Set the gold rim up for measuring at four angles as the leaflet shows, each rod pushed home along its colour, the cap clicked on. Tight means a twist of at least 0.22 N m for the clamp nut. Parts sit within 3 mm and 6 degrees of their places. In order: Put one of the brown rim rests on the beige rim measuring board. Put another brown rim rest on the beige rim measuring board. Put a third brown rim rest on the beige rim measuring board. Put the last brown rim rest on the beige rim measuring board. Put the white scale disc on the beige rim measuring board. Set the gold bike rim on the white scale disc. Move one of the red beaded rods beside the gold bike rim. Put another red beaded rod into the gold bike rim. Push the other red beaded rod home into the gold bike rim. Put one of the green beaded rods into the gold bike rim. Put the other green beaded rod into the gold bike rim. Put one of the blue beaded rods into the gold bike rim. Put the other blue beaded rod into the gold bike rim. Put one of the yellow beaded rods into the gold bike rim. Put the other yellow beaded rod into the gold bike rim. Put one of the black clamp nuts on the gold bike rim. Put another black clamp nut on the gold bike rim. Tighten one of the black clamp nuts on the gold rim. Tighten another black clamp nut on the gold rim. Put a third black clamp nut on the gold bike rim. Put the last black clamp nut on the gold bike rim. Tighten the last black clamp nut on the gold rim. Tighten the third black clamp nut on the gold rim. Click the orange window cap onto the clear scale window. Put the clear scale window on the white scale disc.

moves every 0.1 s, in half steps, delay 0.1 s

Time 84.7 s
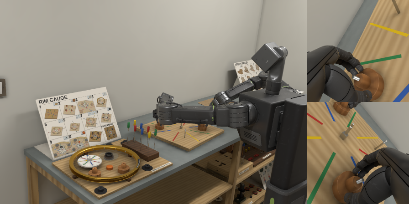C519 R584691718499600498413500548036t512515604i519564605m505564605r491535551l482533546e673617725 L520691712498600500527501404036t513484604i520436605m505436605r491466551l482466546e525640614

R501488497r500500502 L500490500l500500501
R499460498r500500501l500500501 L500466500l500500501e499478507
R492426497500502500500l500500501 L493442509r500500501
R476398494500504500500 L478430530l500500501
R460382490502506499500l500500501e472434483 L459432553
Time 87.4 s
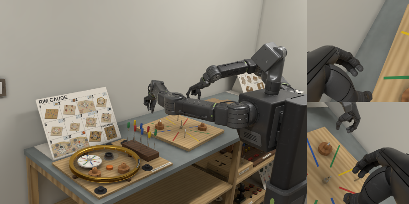C519 R564653711499600499415500552037t513515604i520564605m505564605r492534555l482532550e656597717 L504675720497600500531501405036t513485604i520436605m505436605r492466556l482467549e530632624

B497536562
B496541570
B495544576
B495547580
B495548582
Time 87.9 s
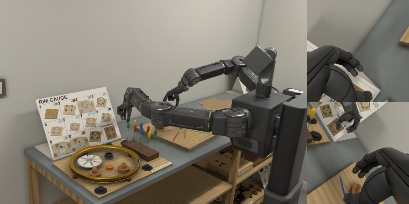C519 R528653676500600499405500532037t513515604i520564605m505564605r492534555l482532550e618597702 L468675671498600500551501414036t513485604i520436605m505436605r492466556l482467549e515632583

B495547581
B495545577
B495542572
B496538565
B497532555
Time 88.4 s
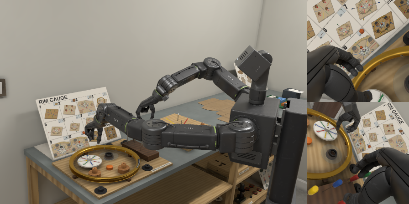C519 R497653622500600499400501504037t513515604i520564605m505564605r492534555l482532550e576597673 L440675600498600499573501432036t513485604i520436605m505436605r492466556l482467549e510632530

B498525544
B499518531
B499511518
hold
hold
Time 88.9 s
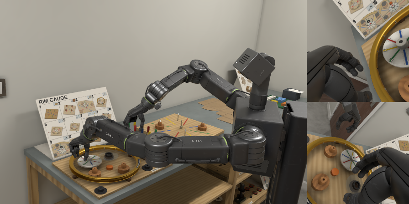C519 R487653592501600499400500490037t513515604i520564605m505564605r492534555l482532550e558597654 L434675563498600499582501443036t513485604i520436605m505436605r492466556l482467549e513632503

hold
hold
hold
hold
hold
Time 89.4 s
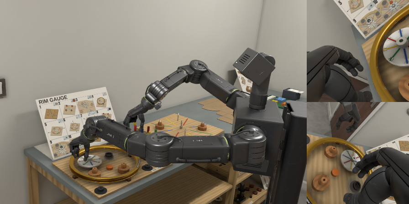C519 R487653592500600499400500490037t513515604i520564605m505564605r492534555l482532550e558597653 L434675563498600499582501443036t513485604i520436605m505436605r492466556l482467549e513632503

hold
R490538491500504500500 L529512514500508500500
R479578480500506500500 L555526530501518497500
R468612470503508501500 L578540540501526497500
R463624467503510501500e446560451 L582544543502528495500
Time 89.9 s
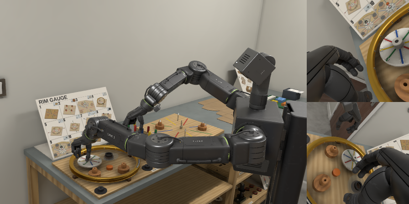C519 R486657591501600499400501491037t513515604i520564605m505564605r492534555l482532550e556599652 L437677565498600499580501440036t513485604i520436605m505436605r492466556l482467549e513633501

R463626465501510502500e445566444 L562532531
R466620468501510502500e452566446 L540518519501512497500
R478588477
R488552486
R498520494
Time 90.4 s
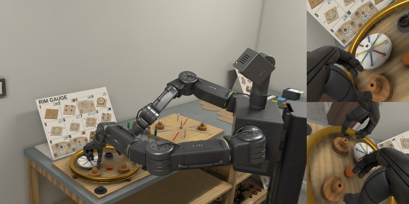C519 R478680585501600500400501498037t513515604i520564605m505564605r492534555l482532550e546611643 L448683570499600500572500431036t513485604i520436605m505436605r492466556l482467549e514636497

hold
hold
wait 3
L503498501
L501498502
hold
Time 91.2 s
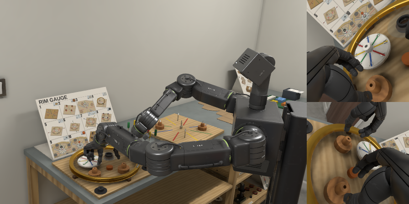C519 R478683585500600500400500498037t513515604i520564605m505564605r492534555l482532550e546612642 L448683570500600500572500430036t513485604i520436605m505436605r492466556l482467549e514636497

hold
hold
hold
R500518500 L504518500
R500538500 L504538500
R500554500 L504556499
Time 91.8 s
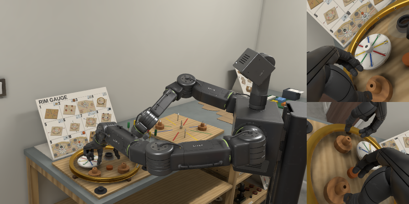C519 R478683585500600500400500498037t513515604i520564605m505564605r492534555l482532550e546613642 L448683570500600500572500430036t513485604i520436605m505436605r492466556l482467549e514637498

R502558499 L502560499
R503542501 L502544499
R503524501
L504508500
hold
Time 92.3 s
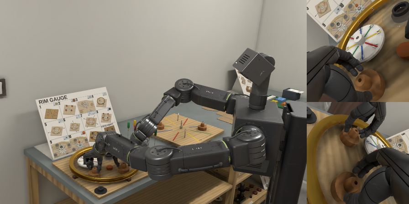C519 R477692585500600500400500498037t513515604i520564605m505564605r492534555l482532550e544619641 L448693570500600500572500430036t513485604i520436605m505436605r492466556l482467549e515641498

hold
hold
Rt500503500i500497500m500497500 Lt500498500i500503500m500503500l501501501
Rt500508500i500491500m500492500 Lt500492500i500508500m500509500
Rt500512500i500488500m500488500 Lt500488500i500512500m500512500
Rt500511500i500492500m500489500 Lt500489500i499511500m500508500
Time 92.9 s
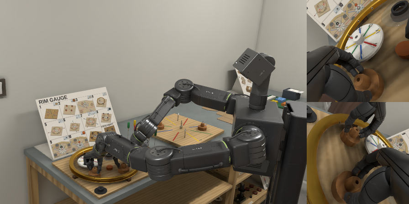C519 R477693585500600500400500498030t513518604i520561606m505561605r492534555l482532550e544619641 L448693570500600500572500430031t513483604i520439605m505440606r492466556l482467550e515642498

Rt500504499i499497499m500498499 Lt500497500i499506500m500506500
Rt501508497i499496498m500498498r500500498l501501498 Lt500498499i499502499m500503499
Rt501513496i499493498m499495497 Lt501491497i499504498m500505497r500500498l500500498
Rr500500497 Lt502483494i499506497m500507496
R503494501t501513496i499492498m500493498l500500498 L503494501t502483495r500500497l501500498
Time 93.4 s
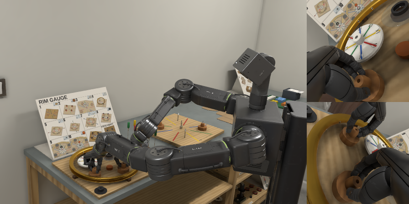C519 R477693585500600500400500498017t513525604i520554605m505555605r492534554l482533548e544619641 L448693570500600500572500430019t513478605i520447605m505447606r492466555l482467550e515642498

R499476507t502514496i498491498r500500498e503484501 L503470501i499508498m499508497l501500498
R491454514r500500498l500500498e507472506 L503442501t501485496i499509498r500500498
R475432534500496500500i498491497m500493497r500500498l501501498e512462513 L504406499r500500498l500500498
R460418550500494500500t502515495r500500498 L504382500r500500498l500500498
R450410563500492500500r500500498l500500498 L504366500e494434500
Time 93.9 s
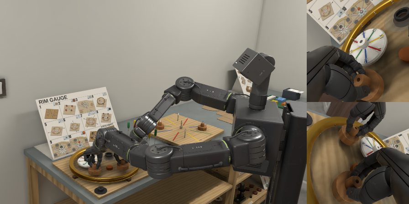C519 R476688587500600500400500498016t513525604i520554606m506554605r492534551l482534546e545615642 L448686570499600500572500430016t513476604i521447605m505447605r492466552l483467547e514639498

R444408570500490500500r500501498l500500498 L508362503t500484495r500500498l500499498e493428505
R443406572501490502500 L520364513
R442408575501490502500 L540372525
R442408575499490503500 L564390541500498500500r500499498l500499499
R442408575499490503500r500501499l500501500 L584412555
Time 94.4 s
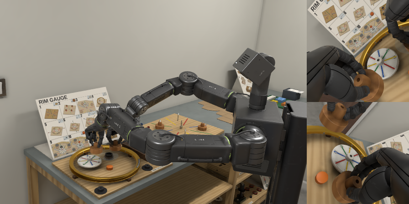C519 R465670600500600500400500492016t513525604i520554605m506554605r492535548l482534543e548610646 L450661572499600500572500430016t513476604i521447605m505447605r492466549l482466544e513626497

R443408572498492501500 L600440568
R446412569500492500500 L604462571
R462438550 L580482554
R481464527501496502500
hold
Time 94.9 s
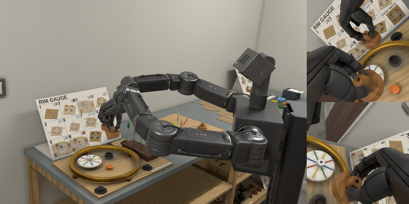C519 R454653614500600499401500486016t513525604i520554605m506554605r492536547l482535543e547610644 L467649583499600500573501431016t513476604i521447605m505447605r492466548l482466543e514619499

R501494502
hold
L504498499
hold
B500495493
B500487479
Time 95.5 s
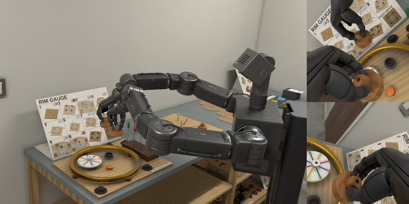C519 R453652615500600500401500485016t513525604i520554605m506554605r492536547l482535543e547610644 L469648585500600500572500431016t513476604i521447605m505447605r492466548l482466543e514619500

B499477464
B498468450
B497460439
B496455430
B496452425
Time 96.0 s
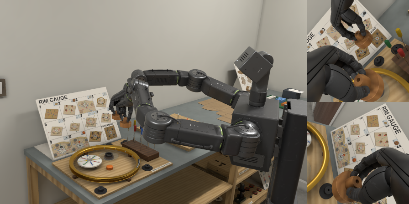C519 R466652649500600500400500499016t513525604i520554605m506554605r492536547l482535543e564610665 L478648617500600500562500422016t513476604i521447605m505447605r492466548l482466543e511619527

L505498496500500500500 B496451422
B496452423
B496454428
B497459436
Rt501515495m499494498 B497466446
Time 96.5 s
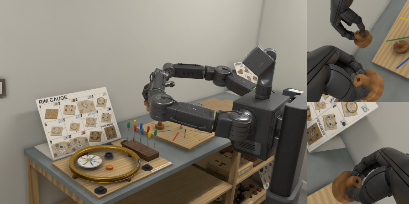C519 R506652709499600500403500525016t513525604i520554605m506554605r492536547l482535543e604610698 L509649675500600500540500408016t513476604i521447605m505447605r492466548l482466543e516619578

Lt499484495r500499499l500499499 B498474459
B499484474
B500493489
hold
hold
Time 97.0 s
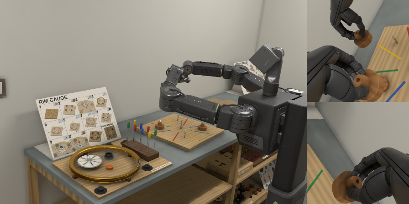C519 R531652734499600500407499537016t512525604i520554605m505554605r492536547l482535543e626610709 L530648699500600500527500404016t512476604i521447605m505447605r492465547l482465542e524619602

hold
hold
hold
hold
Lt502485495i498508497r499499500
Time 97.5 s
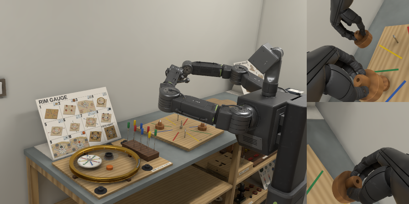C519 R530652733499600500407499537016t512525604i520554605m505554605r492536547l482535543e626610709 L529648698500600500528500404016t511476604i521447605m505447605r492465547l482465542e524619602

hold
hold
hold
R507504501 L507502495
R528528517500494500500 L527524483
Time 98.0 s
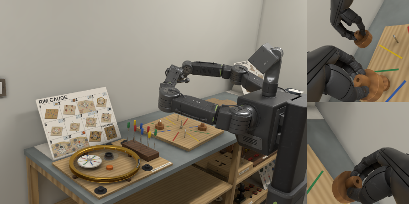C519 R530652733500600500407500537016t512525604i520554605m505554605r492536547l482535543e626610709 L529648698500600500528500404016t512476604i520447605m505447605r491464547l482465542e524619602

R553556535500490500500 L552550468
R573580553500486500500 L572570458
R582592560500484500500 L584578456
R585596563500484500500 L587582453
R581590558500484500500e559554530 L586582451
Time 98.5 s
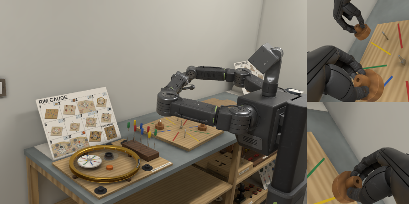C519 R539662739499600500405499531016t512525604i520554605m505554605r492536547l482535543e635616715 L538658693499600500528501404016t512476604i520447605m505447605r491464547l482465542e522623598

R561566540e542536520 L585582449
R537536522 L580578451
L559556464
L534532478
hold
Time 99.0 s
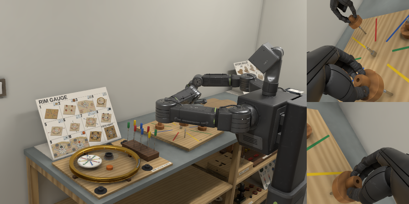C519 R550675748499600500403499525016t512525604i520554605m505554605r492536547l482535543e643622720 L554673684499600500528500404016t512476604i520447605m505447605r491464547l482465542e521631596

hold
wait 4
R500498496
hold
hold
hold
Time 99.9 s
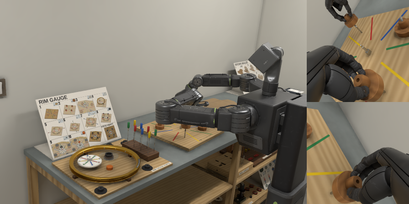C519 R550675747500600500403500525016t512525604i520554605m505554605r492536547l482535543e643622720 L555675683500600500528500404016t512476604i520447605m505447605r491464547l482465542e521632596

hold
R500502496 L501504497
R500506496499500503500 L501508497503500501500
R500512496 L501512497
R501512497 L501514497
R503514497499500503500 L501516497
R503514497t500515496i499491497 L501516497
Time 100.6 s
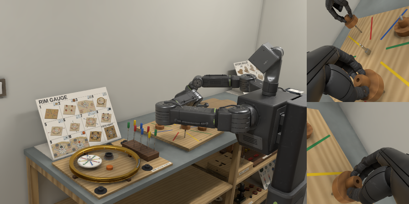C519 R549676747498600499403499525016t512525604i520554605m505554605r492536547l482535543e644623720 L555676683500600501527501404016t512476604i520447605m505447605r491464547l482465542e521633595

R503514497 L499514498
R501514497 L501514497
R501514497 L501514497
R501514497t503515495 L501514497e501504502
R501514497 L501514497e501504502
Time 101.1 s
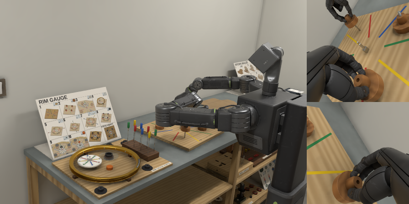C519 R549679747498600499403498525016t510525604i520553605m505554605r492536547l482535543e644625720 L555680683500600501528501404016t512476604i520447605m505447605r491464547l482465542e521635595

R501514497 L502514499e501506502
R501514497 L501514497e500504500
R503518497 L501516497
R501518497 L499516498
R501514497 L499514498
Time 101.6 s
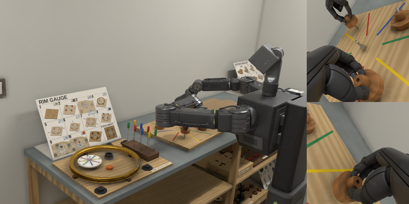C519 R549683747498600499403498525016t511525604i520553605m505554605r492536547l482535543e643627720 L555683683500600501527501404016t512476604i520447605m505447605r491464547l482465542e521636595

R501512497 L501514497
R503512497 L501514497
R501514497t504515495 L502514499
R501514497 L502514499
R501514497 L501514497
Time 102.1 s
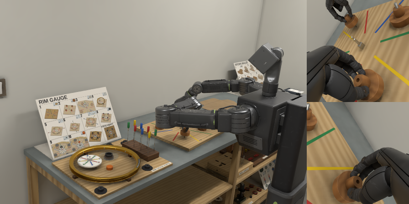C519 R549686747498600499403498525016t511525604i520553605m505554605r492536547l482535543e643629720 L555686683500600501527501404016t512476604i520447605m505447605r491464547l482465542e522637595

R501514497 L501516497
R503514497 L501516497
R501514497 L501514497
R503514497 L501514497
R500512496 L501512497
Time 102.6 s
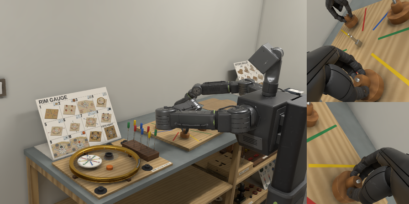C519 R549689747498600499403498525016t512525604i521553605m505554605r492536547l482535543e643631719 L555689683500600501528501404016t512476604i520447605m505447605r491464547l482465542e522639595

hold
hold
hold
Rt502513497i498492498 Lt501487497i499507498m500507498
Rt501505499i499497499m500498499 Lt500494499i499503499m500503499
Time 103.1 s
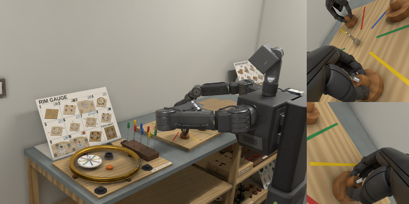C519 R549691747498600499403498525016t512525604i520553605m505554605r492536547l482535543e643631719 L555691683500600501527501404016t512476604i520447605m505447605r491464547l482465542e522640595

Rt500499500i500501500m500501500 Lt500501500i500499500m500499500
hold
Rt500499500i500502500m500502500 Lt500501500i500498500m500498500
Rt500498500i500502500m500502500 Lt500502500i500498500m500498500
Rt501496500i500505500m500505500 Lt500504500i500495500m500495500
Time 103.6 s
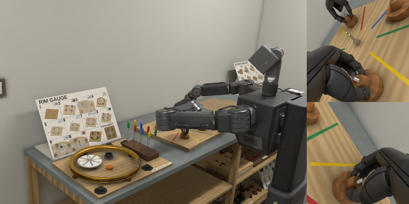C519 R549691747498600499403498525021t512523604i520556605m505556605r492536547l482535543e642631719 L555691683500600501527501404021t512478604i520445605m504445606r491464547l482465542e522640595

Rt501492500i500508500m500507500r500499504l500499503 Lt500508500i500492500m500491500r500500503l500501501
Rr500499503 Lt500506500r500501504l501502504
Rm501504500r500498503l501498503 Lm501496500r500502506l501503504
Rr500499504l501498503 Li500498500r500501503l500501505
Ll500500503
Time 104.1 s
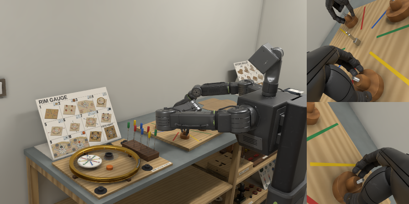C519 R549691747498600499403498525036t512515604i520564605m505564605r492534551l482533547e642631719 L555691683500600501528501404036t512485604i520437605m505436606r491466552l482467546e522640595

R503496497 L501496497t501500500r500500502l500500502
R505472496r500500502l500500501e503482501 L501470497
R510442494e510464504 L501434497500498500500l501500501e499486503
R530418479500502500500 L502394499500492500500r500500501e494434507
R558410462501504497500l500501501 L501370497500484500500
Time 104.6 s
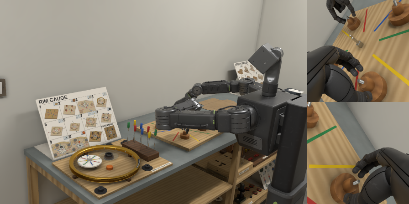C519 R550686747498600499403498525037t513514604i520564605m506564605r492533555l482532549e643629720 L555686683500600501528501404037t513486604i520436605m505436606r491466554l482467549e522639595

R582410446501508497500 L495356493500478500500l500500501e501352508
R594414439499508498500 L488354486500472500500r500501501e509334496
R598414433499510498500 L464366469500470500500e513326467
R598416433499508498500 L438386447500466500500e510362438
R597416431499508498500 L411414428500466500500e504404412
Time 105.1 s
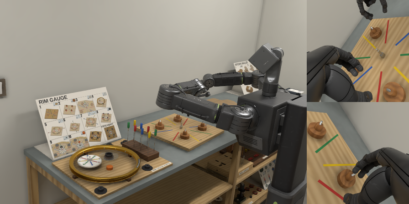C519 R565669737498600500405498530037t513514604i520564605m506564605r492533555l482533550e661617722 L552659681499600501543502410037t513486604i520436605m505436606r491466556l482467550e522614595

R597416431499508496500 L394440413500466500500e500436397
R598418433499510496500 L386464408498468501500e494470393
R597418435499508496500 L382478405498470501500e491496392
R575438451499506498500 L382490403498470501500e492512393
R548462468 L382496403498472501500
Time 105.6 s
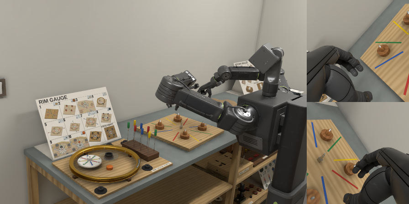C519 R584653724499600501406498535037t513514604i520564605m506564605r492533555l482533550e680611720 L531649665499600501562502421037t513486604i520436605m505436606r491467556l482467550e522601576

L381500401498472501500
R506494493 L380502404498474501500
L380502404498474501500
L382500403498474501500e510528423
L383500402498472501500e512526428
